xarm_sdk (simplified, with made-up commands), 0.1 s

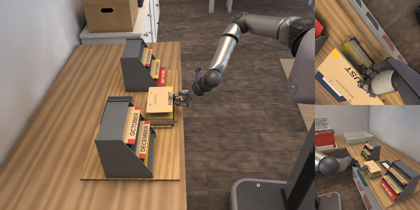R 539 -136 848, 99 8 -9, -9 -3 -100, 0, tips 14 33 104, 21 45 105, 7 44 104, -9 32 49. Base. Camera 433 758 1561, 15 -76 -64, -99 -14 -6
arm.set_servo_cartesian([539.1, -135.9, 848.1, -95.1, -1.3, -85.3])
arm.set_gripper_position(0)
arm.move_thumb(13.8, 33.2, 104.1)
arm.move_index(20.6, 44.6, 104.8)
arm.move_middle(7.1, 44.2, 104.3)
arm.move_ring(-8.6, 31.9, 49.1)
base.move(0.0, 0.0, 0.0)

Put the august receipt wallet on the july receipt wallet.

arm.set_servo_cartesian([539.7, -135.8, 843.5, -100.6, -1.3, -85.2])
arm.move_thumb(17.3, 56.3, 93.1)
arm.move_index(18.2, 36.4, 101.4)
arm.move_middle(4.6, 35.0, 99.6)
arm.move_ring(-8.7, 31.8, 49.1)
base.move(0.2, 0.0, 0.0)
